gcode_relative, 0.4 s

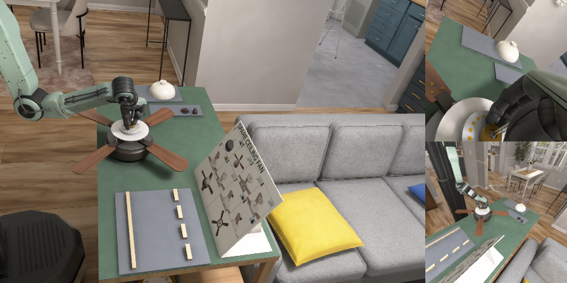R 501 -78 146, 0 0 -100, 60 80 0, 25, tips 19 33 149, 31 77 150, 8 77 150, -14 49 79. Base. Camera 172 -1248 1014, 43 68 -60, 89 -42 16

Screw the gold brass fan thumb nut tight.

G91 G1 X0.6 Y0.1 Z-0.5 A-0.3 B0.1 C-34.7 S7.9
M100 (thumb) 0.8 11.7 -3.2
M100 (index) -1.1 -5.4 -1.4
M100 (middle) -1.0 -5.6 -1.3
M100 (ring) 0.0 0.0 -4.8
